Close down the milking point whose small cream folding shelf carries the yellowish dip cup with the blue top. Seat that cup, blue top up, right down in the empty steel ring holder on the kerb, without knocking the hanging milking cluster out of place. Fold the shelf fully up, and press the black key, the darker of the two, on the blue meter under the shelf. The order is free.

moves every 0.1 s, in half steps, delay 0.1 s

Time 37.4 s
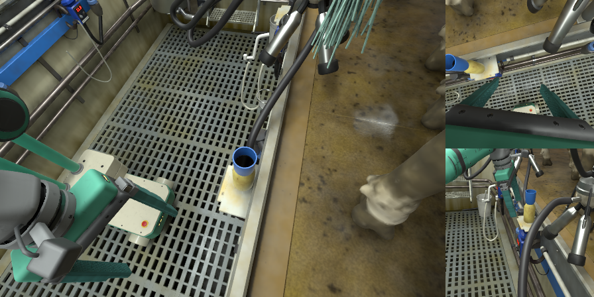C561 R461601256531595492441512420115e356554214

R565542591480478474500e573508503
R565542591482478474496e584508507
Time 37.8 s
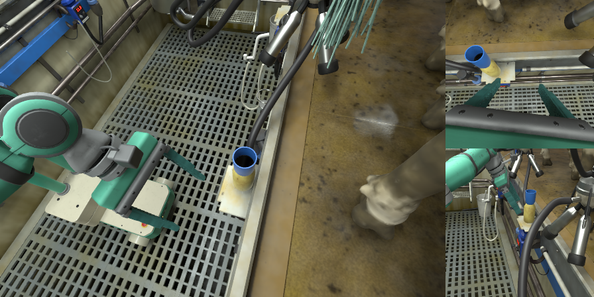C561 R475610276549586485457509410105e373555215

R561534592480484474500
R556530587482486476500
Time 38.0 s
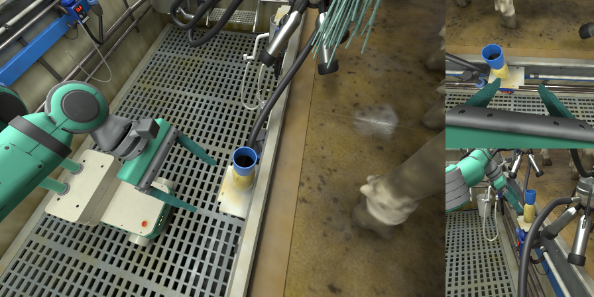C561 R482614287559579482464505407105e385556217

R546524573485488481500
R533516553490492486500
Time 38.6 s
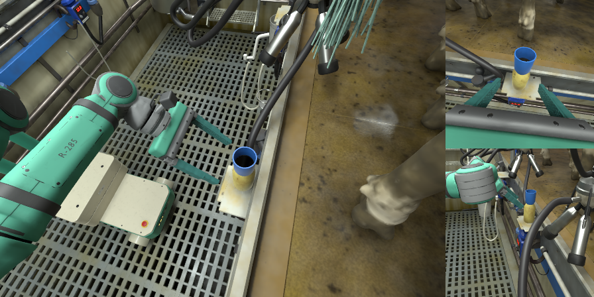C561 R491619302570568479471500404105e409559226

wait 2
R522514492499504496494
R544528483495506491500
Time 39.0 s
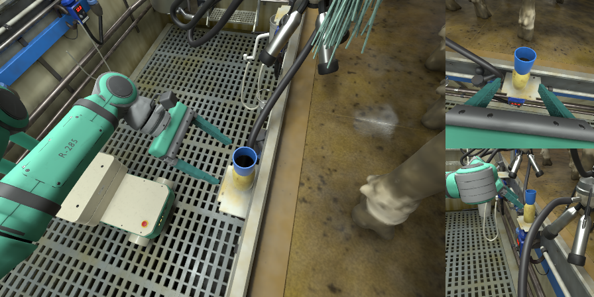C561 R491619302570568479471500404105e409559226

R554534479495504491494
R553532479497504491500
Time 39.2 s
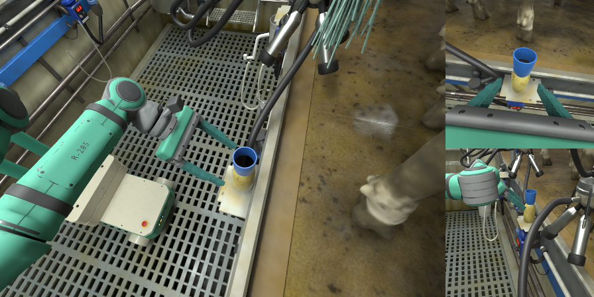C561 R496622300572565476469500405099e411562227

R548528484499502496494
R539520489
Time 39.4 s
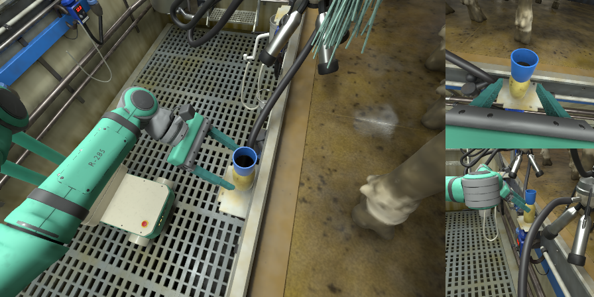C561 R502626298573563475468500405093e413565228

R521510494
hold
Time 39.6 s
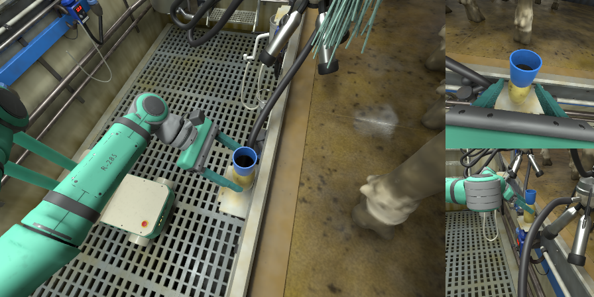C561 R507629296574563474467500405087e415567228

hold
R500500500500500498494
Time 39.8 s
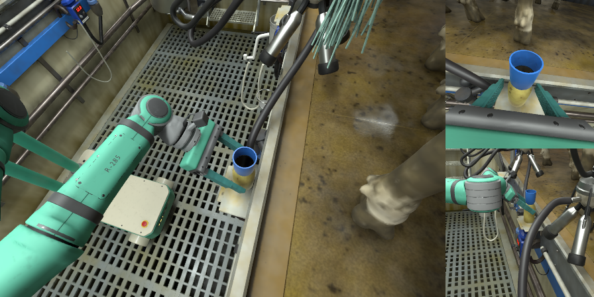C561 R508629296574563475468500405087e415568228

hold
R500500500500500500494
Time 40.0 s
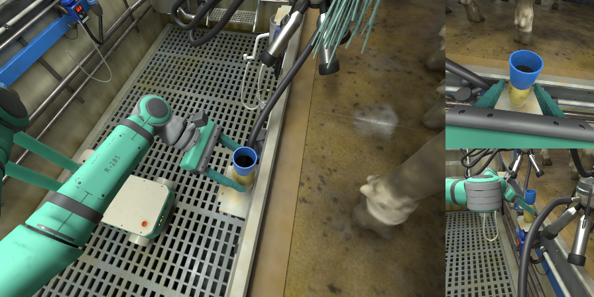C561 R508629296574562475468500405081e415568228

R500498500
R500498500500500500494
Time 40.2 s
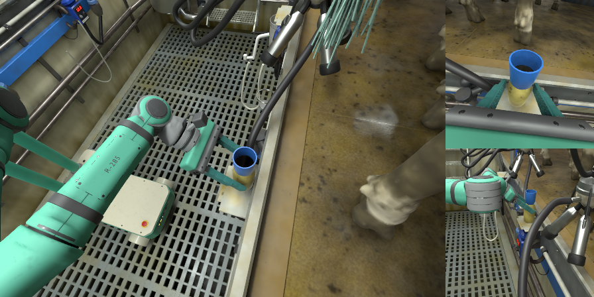C561 R507629296574562475468500405075e414568228

hold
R500500500500500500494
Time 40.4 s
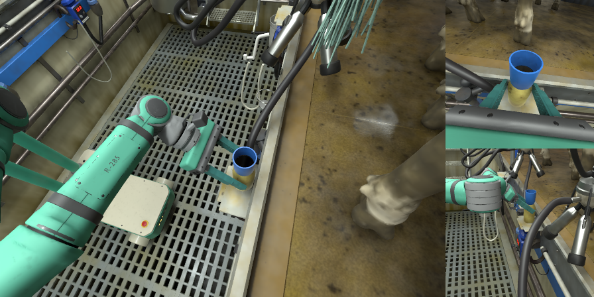C561 R507629296574562475468500405069e414568228

hold
R500500500500500500494
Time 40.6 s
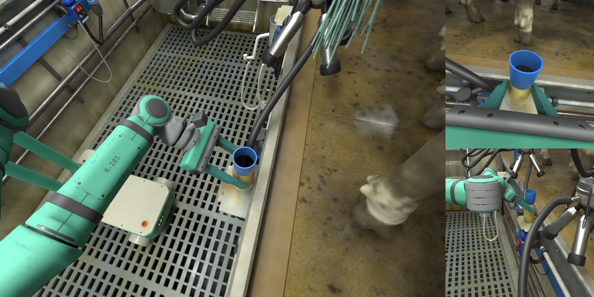C561 R507629296574562475468500405063e414568228

hold
hold
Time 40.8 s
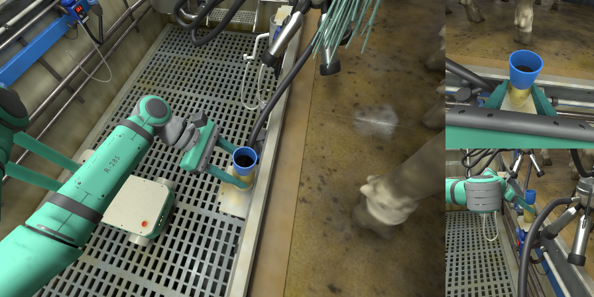C561 R507629296574562475468500405061e414568228

hold
R486482508500500500494
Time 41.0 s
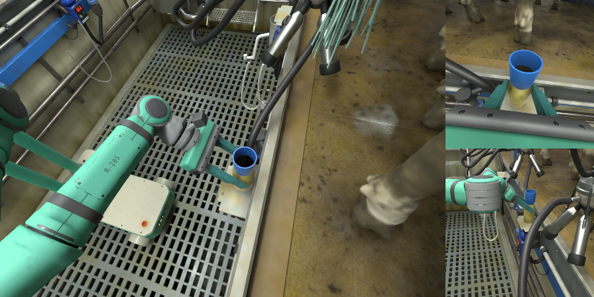C561 R507629296574562475468500405061e414568228

R472466521500502498500
R452470542499502496500e523474520
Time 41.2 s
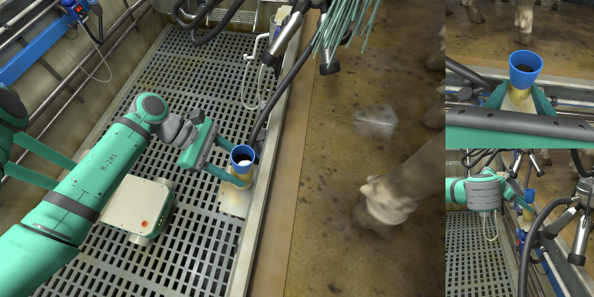C561 R505626298574562475467500405061e414567228

R444482563497500495500
R461492584497494495500
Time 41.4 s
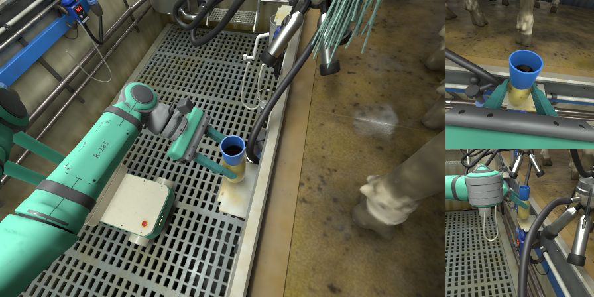C561 R499623303575560474467500406061e416564230

R485500597497488495500
R506506603497484495500
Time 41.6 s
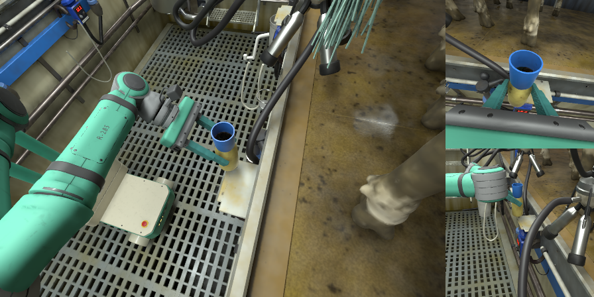C561 R496623313577559476470500405061e423564235

R520508605497482495500
R524510606497480495500
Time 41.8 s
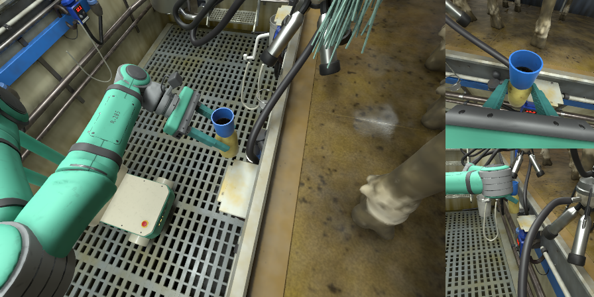C561 R497624325580557480476499403061e432565242

R524510604497478493500
R523508602499478494500
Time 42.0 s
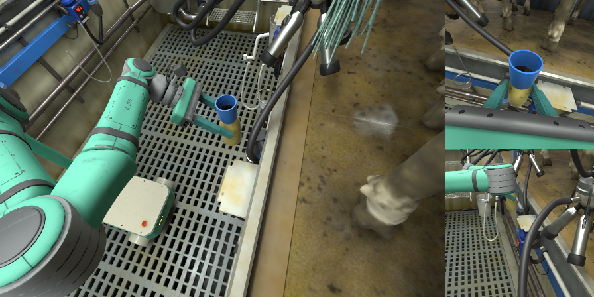C561 R500625336582555485484498401061e439566250

R520508595499480496500
R517506576498484498500
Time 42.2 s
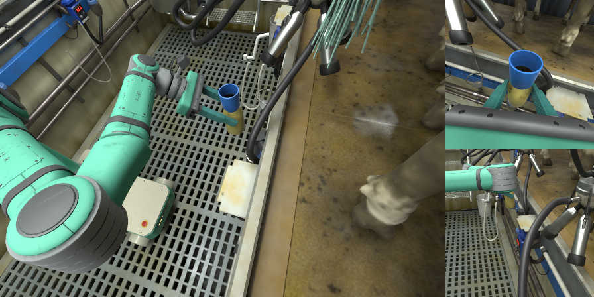C561 R502626347584553491491497400061e445567257

R513504553498490498500
R505502527
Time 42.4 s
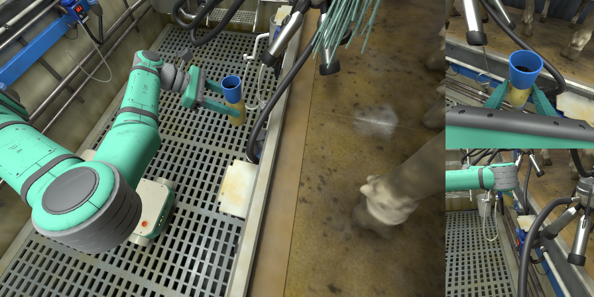C561 R504627355585553495497496400061e449568263

R501500508500498500500
hold
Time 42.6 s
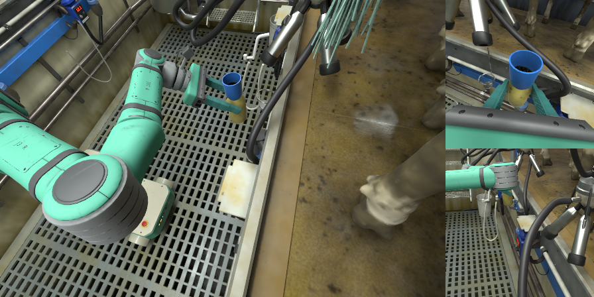C561 R505627357585552496498496400061e451569266

hold
hold
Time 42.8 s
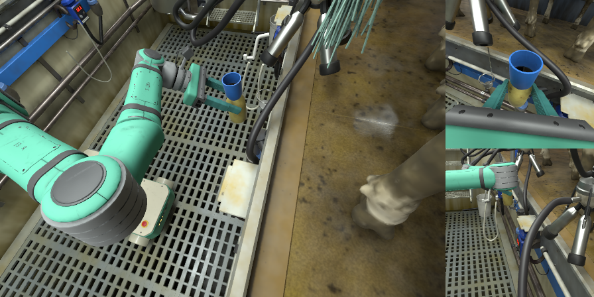C561 R504627357585552496498496400061e451569265

R510506526497496491500
R521512554493494484500e534508561
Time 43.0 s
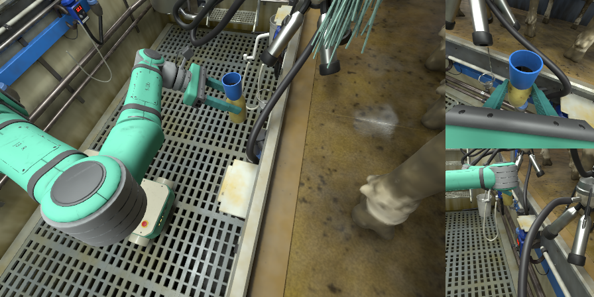C561 R505627358586552497498496400061e451569265

R529516576489492480500e543512587
R535518589490490476500e543520599
